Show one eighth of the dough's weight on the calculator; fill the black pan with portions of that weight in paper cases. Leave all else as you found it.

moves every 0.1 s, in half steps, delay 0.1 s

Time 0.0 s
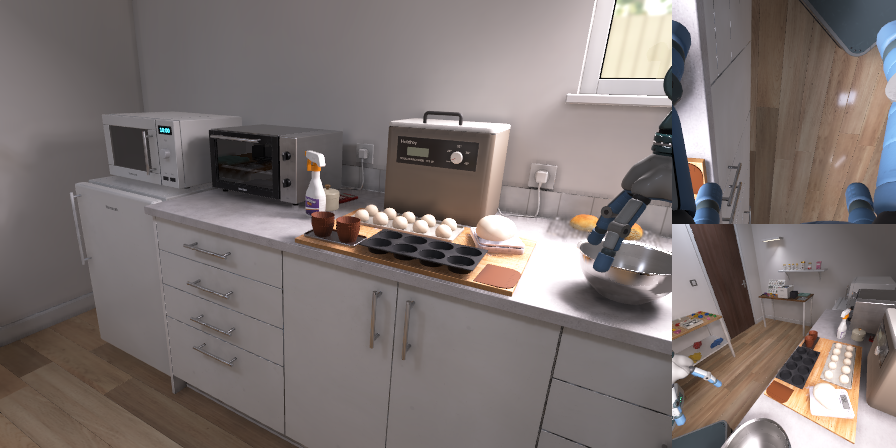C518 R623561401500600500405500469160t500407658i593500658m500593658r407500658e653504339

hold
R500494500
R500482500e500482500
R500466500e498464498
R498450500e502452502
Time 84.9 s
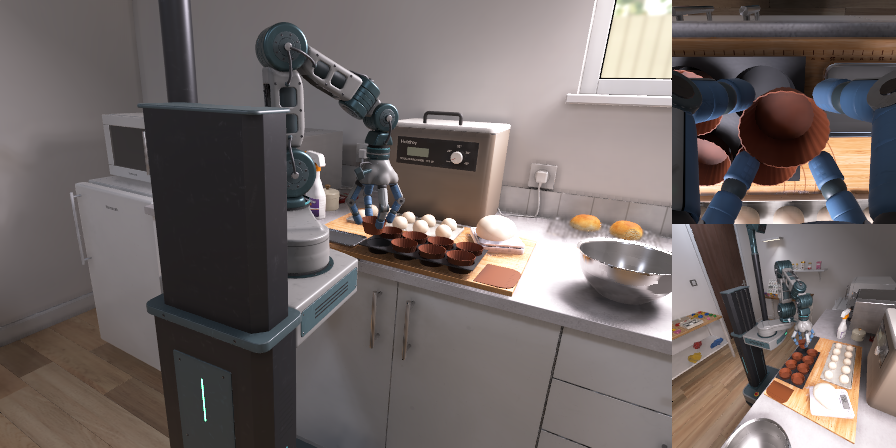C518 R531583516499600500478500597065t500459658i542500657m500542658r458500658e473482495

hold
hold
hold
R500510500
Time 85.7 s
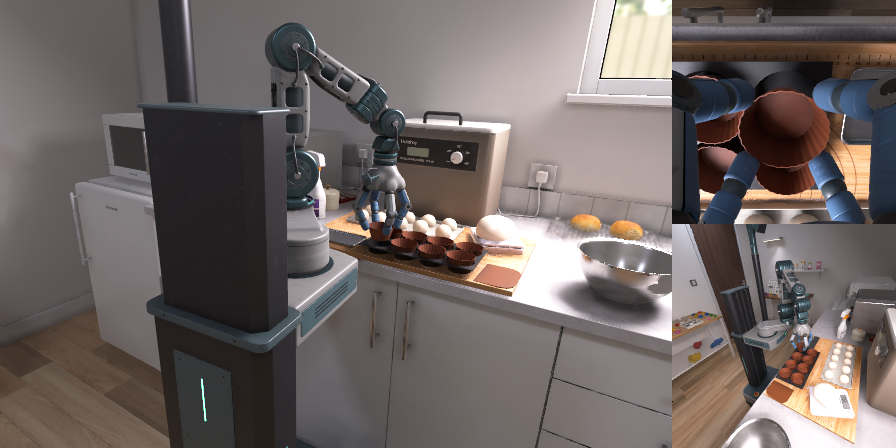C518 R533588515500600500478500597065t500459658i542500657m500542658r458500658e477482496

R500526500
R500518500
R500510500
R500504500
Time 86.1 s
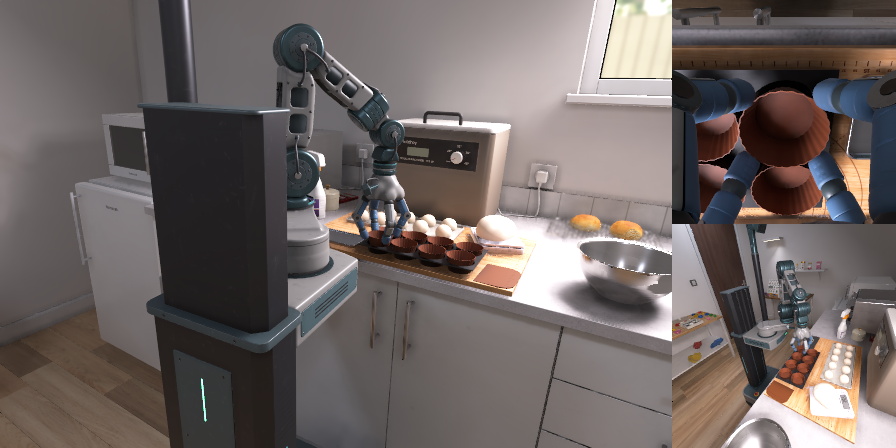C518 R533593515500600500478500597065t500459658i542500657m500542658r458500658e480482497

hold
hold
R500498500t500501500i499500500m500498500r502500500
R500494500t500501500i499500500m500501500r499500500
R500480502t500498500i502500500m500502500r498500500
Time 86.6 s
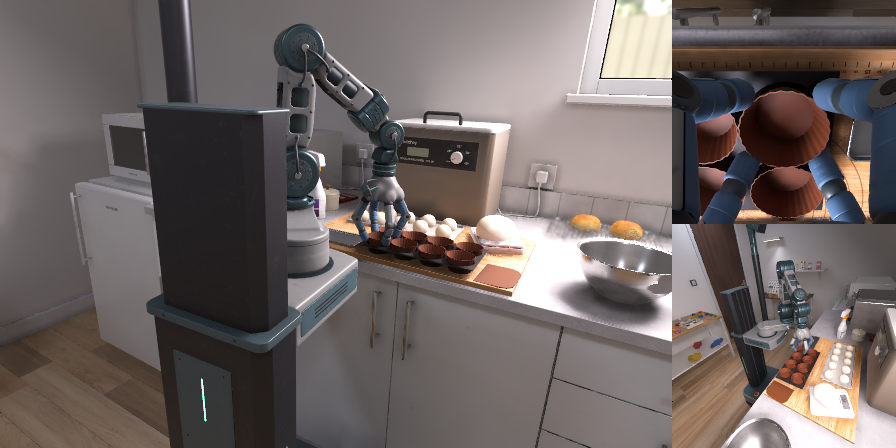C518 R533592515500600500478500597066t500458658i542500658m500543658r457500658e479482497

R500468508t500496500i505500500m500504500r496500500
R496472530t500489500i510500500m500509500r491500500
R493484559t500492500i508500500m500507500r493500500
R490494592e512506524
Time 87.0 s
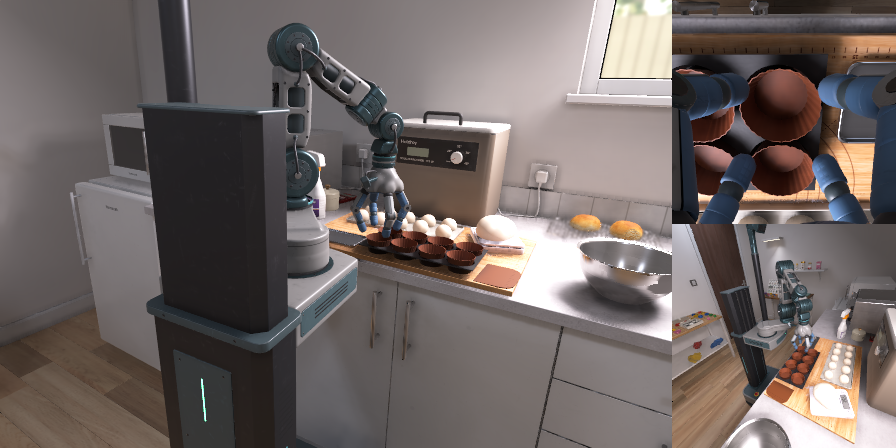C518 R532587521500600500478500597081t500449658i550500658m500550658r450500658e477482497

R487500614
R485502624
R488502628
R488502630
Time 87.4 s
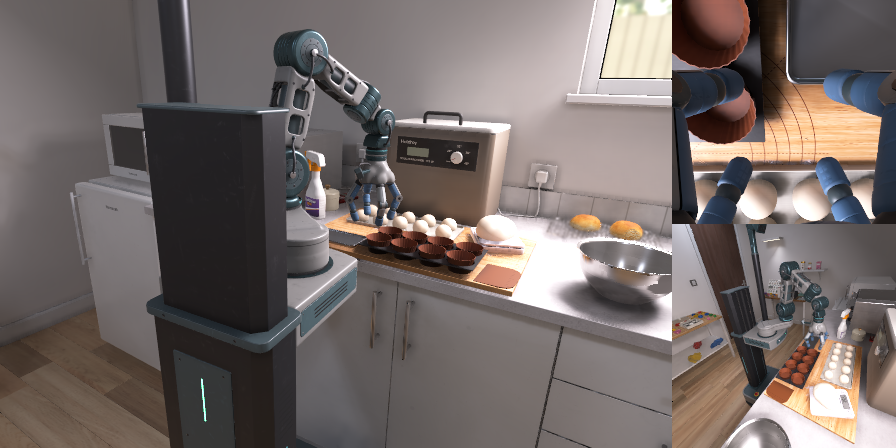C518 R529587546500600499478501598083t500449658i551500657m500551658r449500658e482484506

R484502629
R487502624
R489502615
R491502590
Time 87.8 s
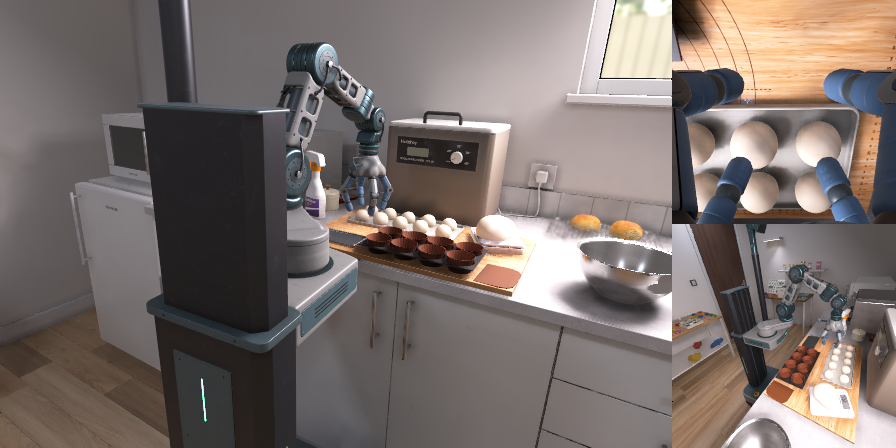C518 R526588571500600499478501598083t500449658i551500657m500551658r449500658e488490520

R494500563
R499500531
hold
hold
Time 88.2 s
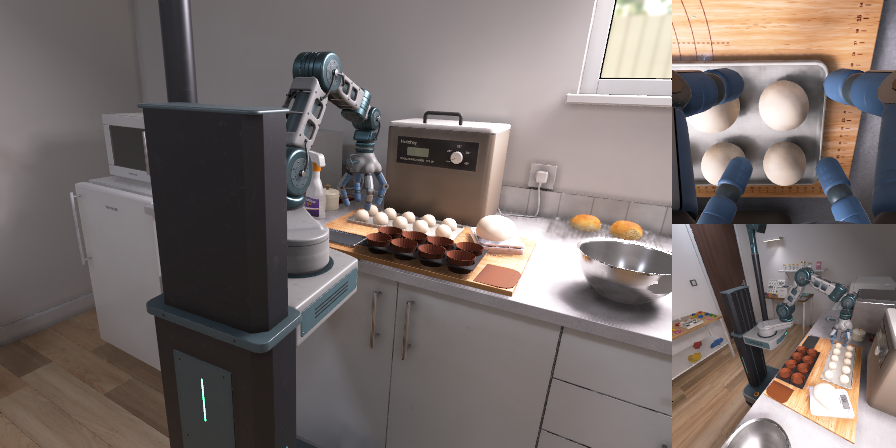C518 R525588580500600499478501597083t500449658i551500657m500551658r449500658e489492525

hold
hold
hold
R502498500
hold
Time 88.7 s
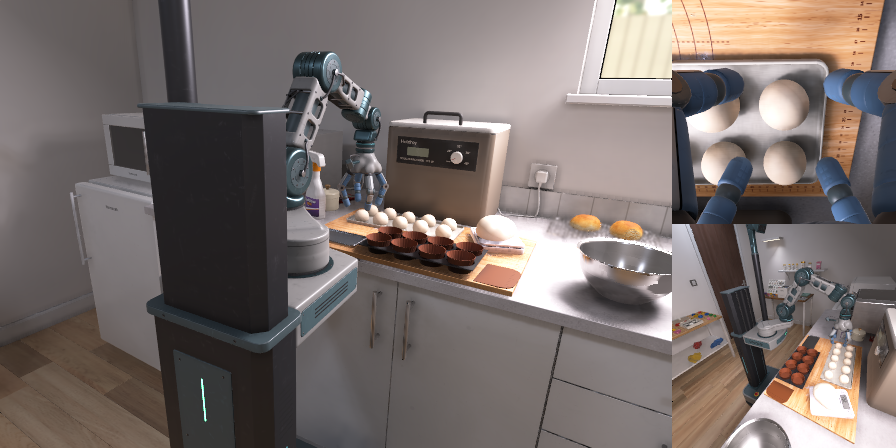C518 R525588579500600500478500597083t500449658i551500657m500551658r449500658e489492525

hold
hold
R500514498t500505500i495500500m500495500r505500500
R500530498
R500538498t500506500i495500500m500495500r505500500
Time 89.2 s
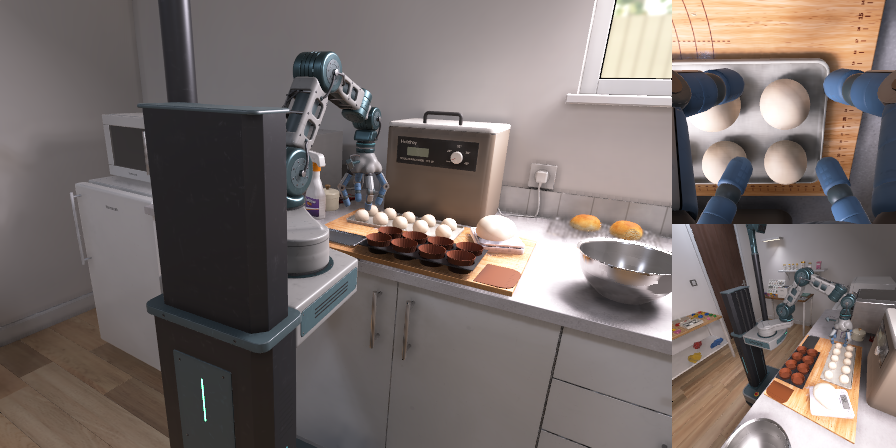C518 R525590579500600500478500597079t500451658i549500658m500549658r451500658e490493525

R500534500t500506500i495500500m500495500r506500500
R500526500t500506500i495500500m500494500r506500500
R500516500t500506500i495500500m500494500r506500500
R500508500t500506500i495500500m500494500r506500500
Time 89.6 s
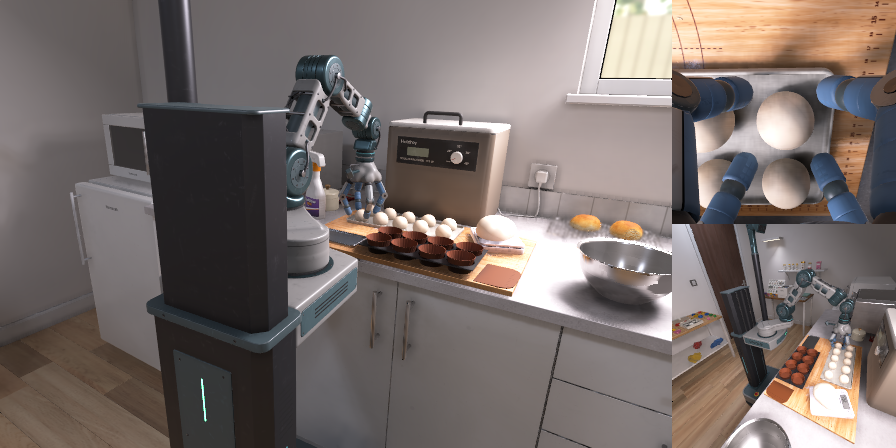C518 R525596579500600500478500597065t500458658i543500658m500543658r458500658e491495527

Rt500506500i495500500m500494500r506500500
Rt500506500i495500500m500494500r506500500
Rt500506500i495500500m500494500r506500500
Rt500506500i495500500m500494500r506500500
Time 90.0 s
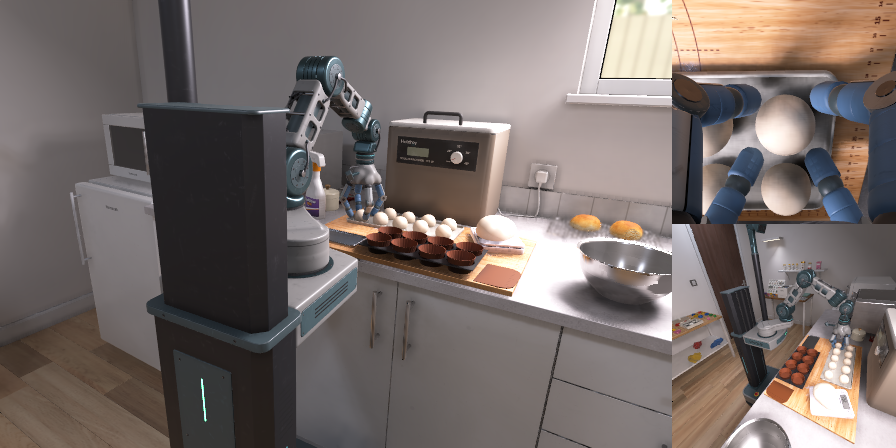C518 R525597579500600500478500597051t500466658i538500658m500536658r465500658e491495527

Rt500506500i495500500m500494500r506500500
Rt500506500i495500500m500494500r506500500
Rt500506500i495500500m500494500r506500500
Rt500501500i495500500m500499500r506500500
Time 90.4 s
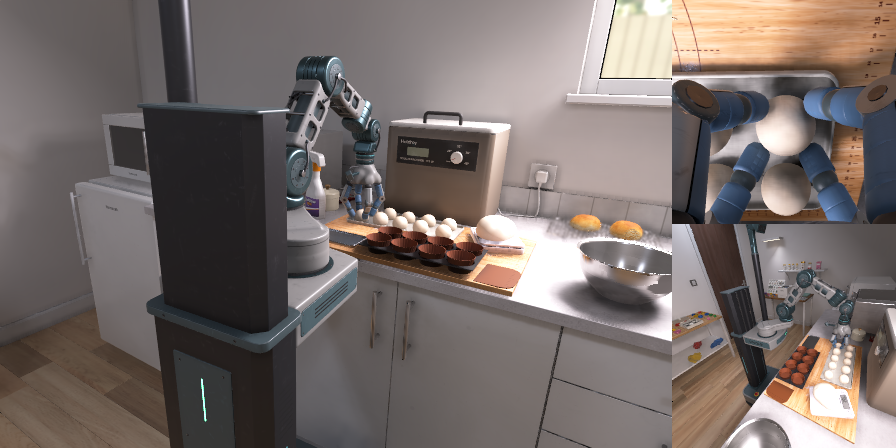C518 R525597579500600500478500597038t500473658i532500657m500530658r471500658e491495527

Rt500500499i495500500r501500499
Rt500504498i498500499m500495498r504500498
Rt500507498i496500498m500492497r507500497
hold
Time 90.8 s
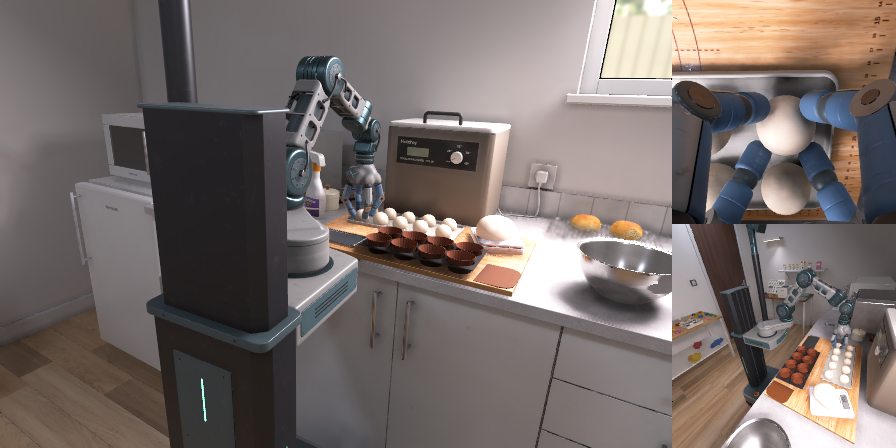C518 R525597579500600500478500597037t500473658i529500658m500530658r472500658e491495527

R500498500
R500482500
R500464498i496500498
R501446487
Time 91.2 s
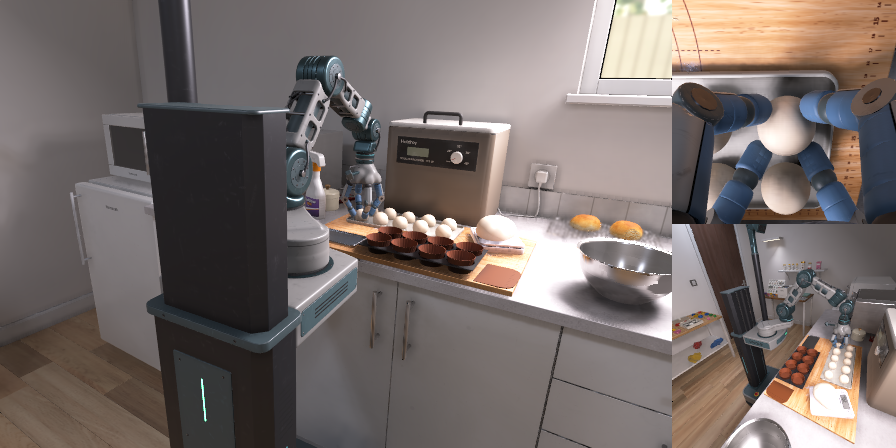C518 R525594579500600500478500597035t500475658i529500657m500529658r473500658e490493526

R504442470
R507456441e477478454
R510478416
R512494397
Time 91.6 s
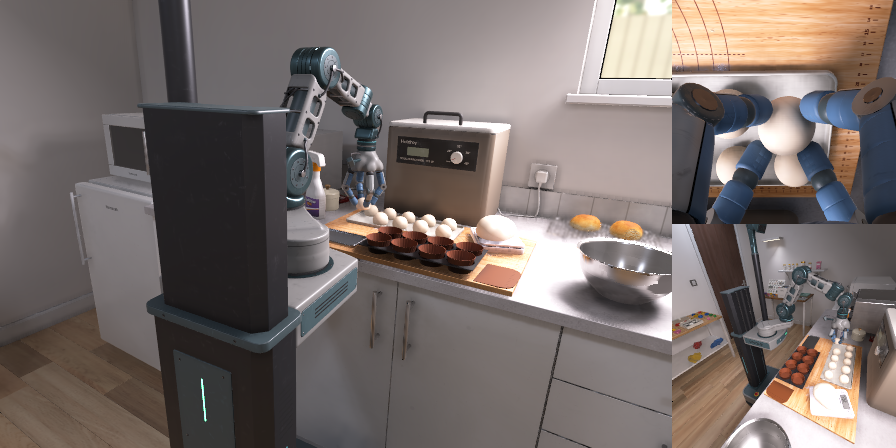C518 R526585571500600500478500597034t500475658i529500657m500529658r473500658e486489517

R514500388
R515502384
R513500384
R513500384
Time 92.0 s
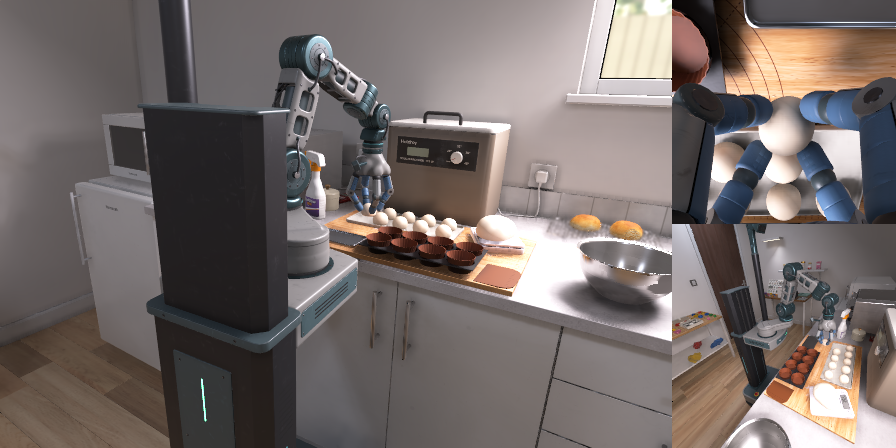C518 R529585548500600501478499597034t500475658i529500657m500528658r473500658e481484504

R513502386
R512502389
R512500397
R509500420
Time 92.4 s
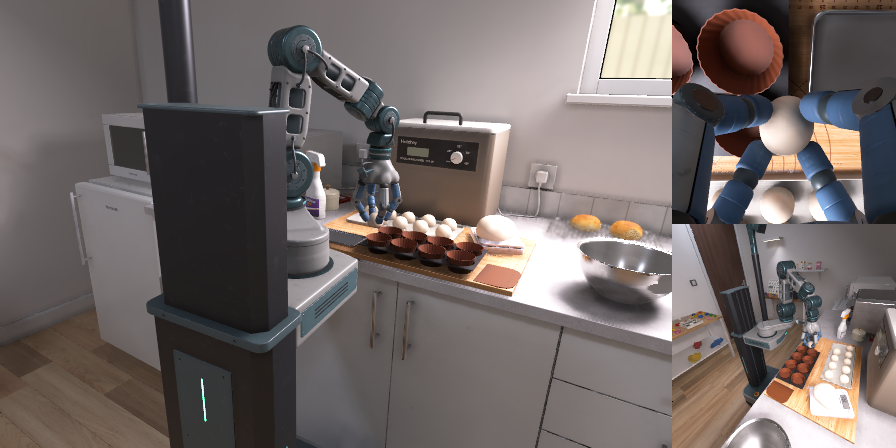C518 R532585524500600501478499597033t500475658i529500657m500528658r473500658e475482496

R509500447
R505500474
R502500491
hold
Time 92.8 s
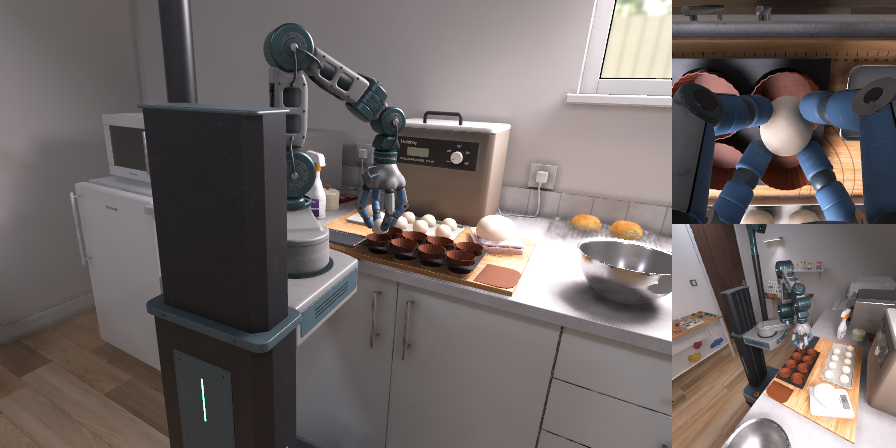C518 R533585515500600500478500597033t500476658i529500657m500528657r473500658e474482496

hold
R500510500
R498520500
R498524500
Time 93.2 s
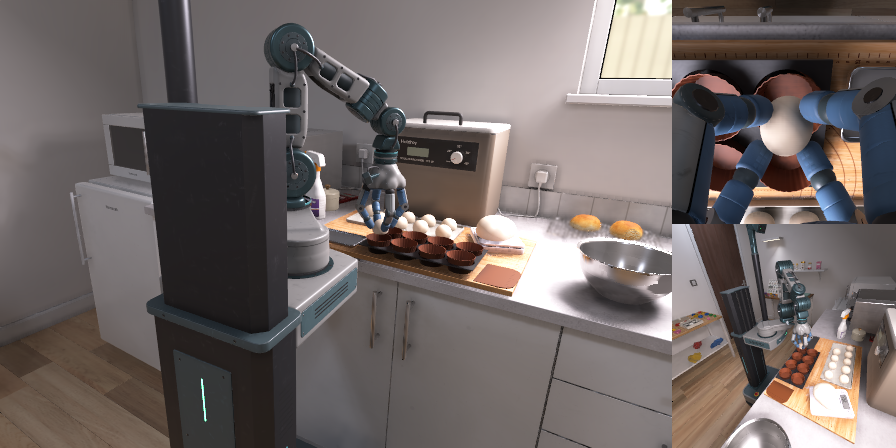C518 R533586515500600500478500597033t500476658i529500657m500528657r474500658e476482496

R500522500
R500516500
R500512500
hold
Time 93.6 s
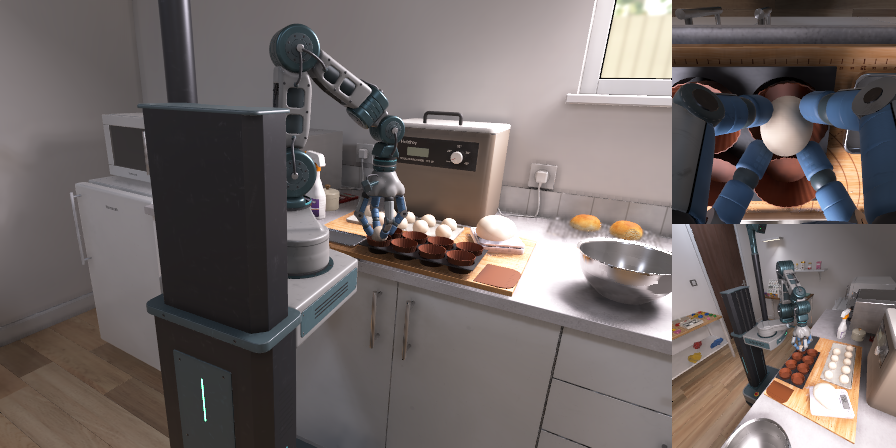C518 R533590515500600500478500597033t500476658i529500657m500528657r474500658e478482497

hold
hold
R500496500t500502499i498500499m500497499r503500499
R500494502t500499500i501500500m500501500r499500500
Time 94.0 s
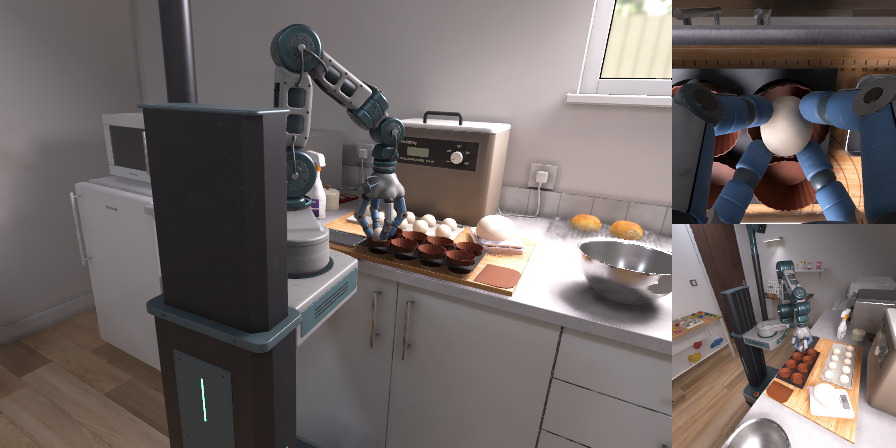C518 R533591515500600500478500597033t500476658i529500657m500528657r474500658e478482497

R501484506t500498500i502500500m500502500r498500500
R501478514t500496500i504500500m500504500r496500500
R501482543t500488500i510500500m500510500r490500500
R500494574t500483500i515500501m500514500r485500500
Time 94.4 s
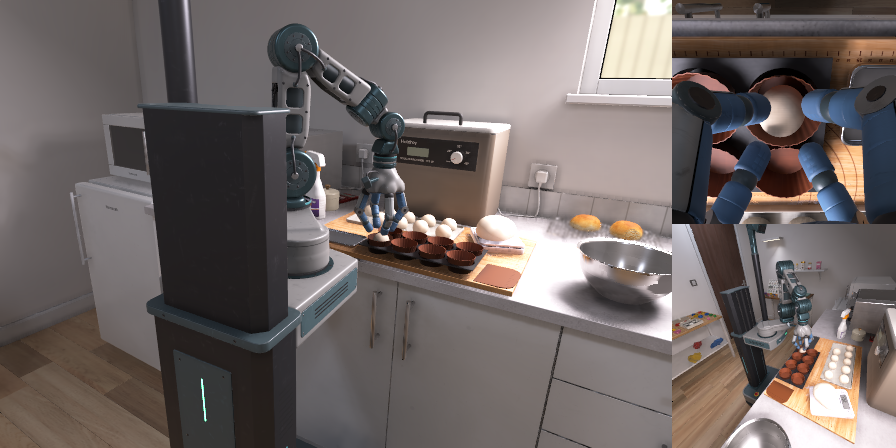C518 R533587519500600500478500597044t500470658i534500657m500533658r469500658e477482497

R502500602i510500501m500511500
R504502618
R503502624
R504502626e534522560
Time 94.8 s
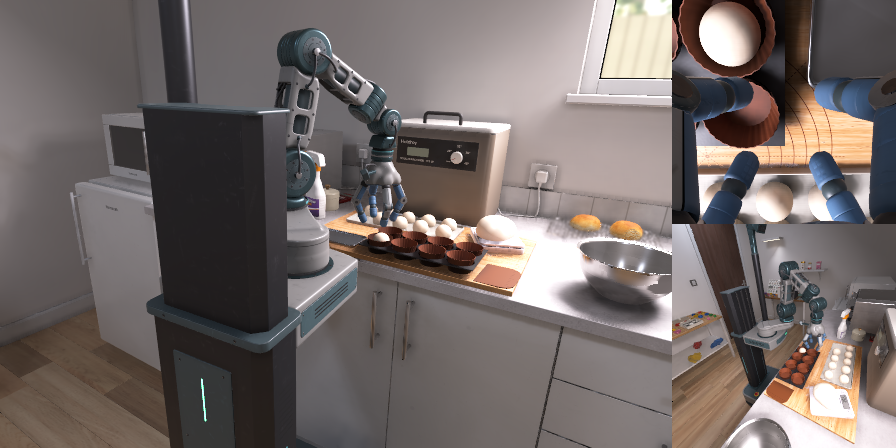C518 R533587542500600499478501598068t500457658i543500658m500543658r457500658e485484505

R504502626
R502502627
R506502626
R506502626
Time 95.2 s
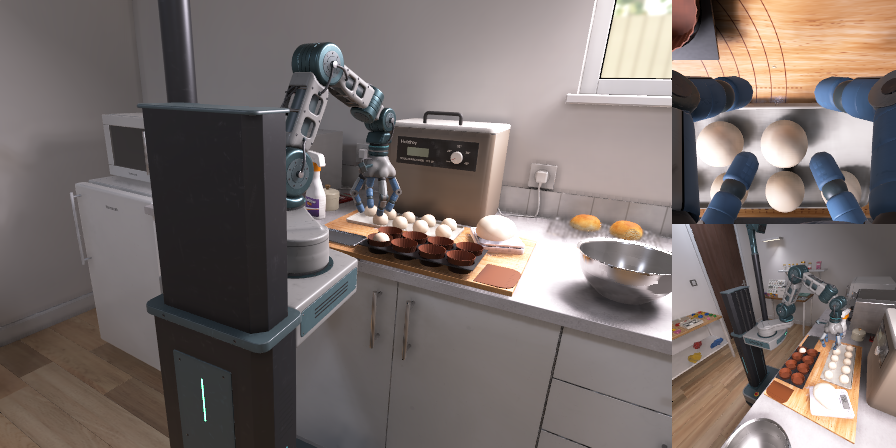C518 R534588568500600499478501597068t500456658i543500658m500544658r457500658e492490519

R505500622
R505500614
R505502587
R503502559
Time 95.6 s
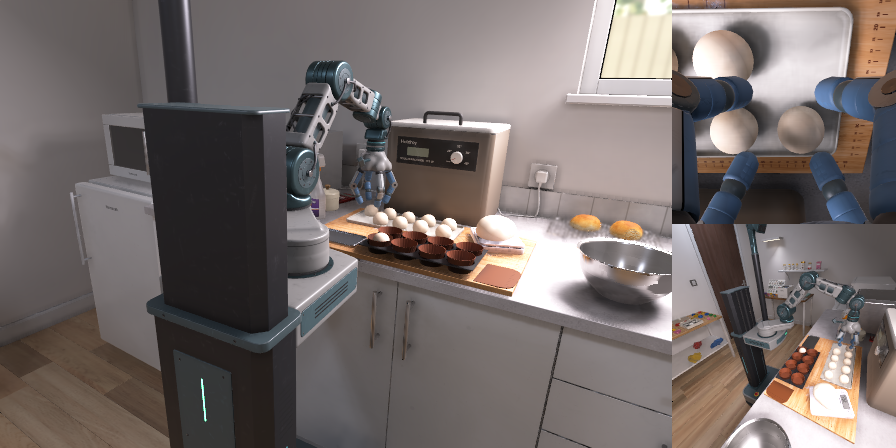C518 R534588591500600499478501597068t500456658i543500658m500544658r457500658e498499533

R502500528
hold
hold
hold
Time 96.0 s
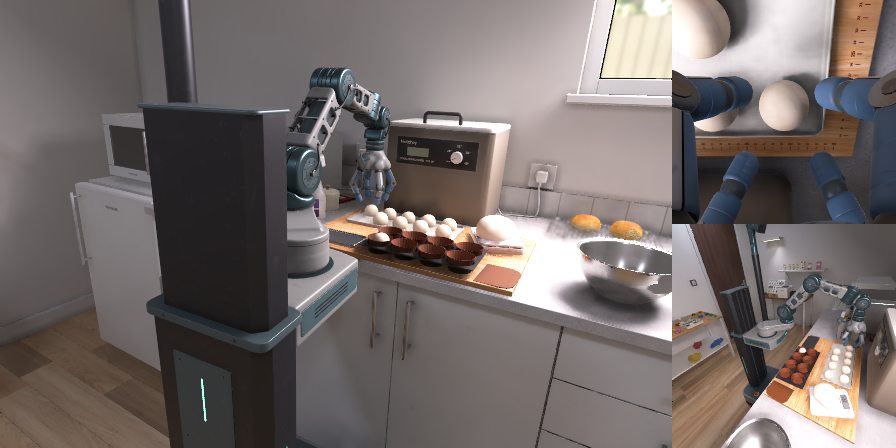C518 R534588594500600500478500597068t500456658i543500658m500544658r457500658e499501535

hold
R502514500t500506500i495500500m500495500r506500500
R500528500
R500536498t500506500i495500500m500495500r506500500
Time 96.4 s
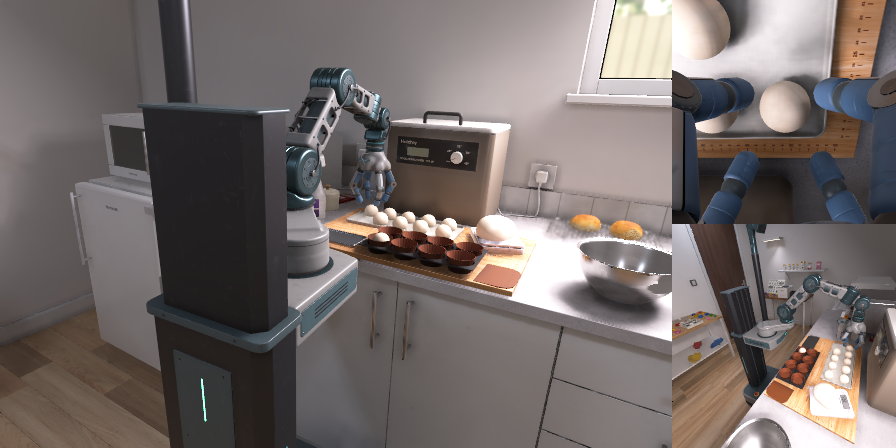C518 R534591594500600500478500597060t500461658i540500658m500540658r460500658e499501536

R500534500t500506500i495500500m500495500r506500500
R500526498t500506500i495500500m500495500r506500500
R500516500t500506500i495500500m500495500r506500500
R500506500t500506500i495500500m500495500r506500500
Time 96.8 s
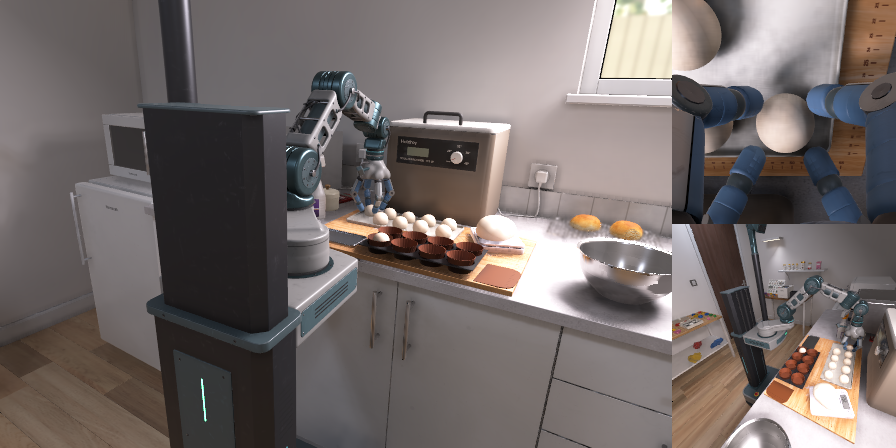C518 R534596594500600500478500597046t500469658i534500658m500534658r468500658e500503537

R500502500t500506500i495500500m500495500r506500500
Rt500506500i495500500m500495500r506500500
Rt500506500i495500500m500495500r506500500
Rt500502499i499500499m500499499r502500499
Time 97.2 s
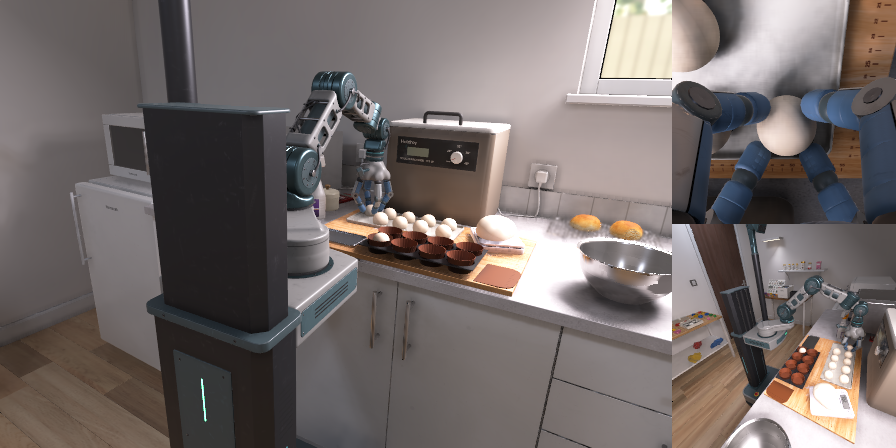C518 R534597594500600500478500597038t500474659i530500658m500531658r472500658e500503537

Rt500504498i495500498m500494498r506500497
hold
Rm500494498
hold
R500496500
